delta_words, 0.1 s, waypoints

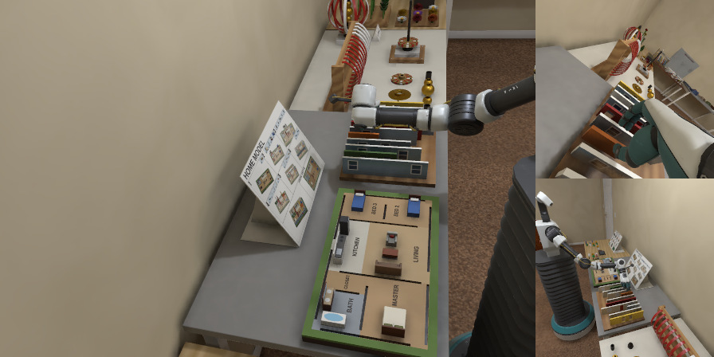R 232 945 1445, 3 99 11, 26 -12 96, 31, tips 15 24 124, 24 70 125, 6 70 125, -10 41 66, -21 40 59. Base. Camera 1078, -7 62 78, 99 12 0

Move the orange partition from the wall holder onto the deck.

R up 1 tipaway 0 close 1t500500500i500501500m500500500l500500499 B499496500
